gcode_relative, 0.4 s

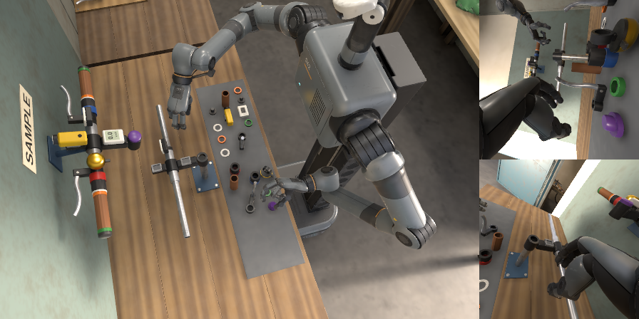R 506 -138 1099, 3 9 -100, 53 84 9, 44, tips 16 17 124, 26 78 124, 6 77 124, -13 40 66. L 276 187 953, 75 44 -49, -66 57 -49, 44, tips 17 -16 124, 26 -77 124, 6 -77 125, -13 -40 66. Base. Camera 530 531 2210, -14 -39 -91, -96 27 3

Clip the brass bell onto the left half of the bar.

T1 G91 G1 X62.1 Y-52.0 Z6.5 A-1.4 B-4.3 C-17.6 S44.3
T2 G91 G1 X-48.6 Y-90.0 Z-19.1 A5.6 B1.6 C-7.7 S44.3
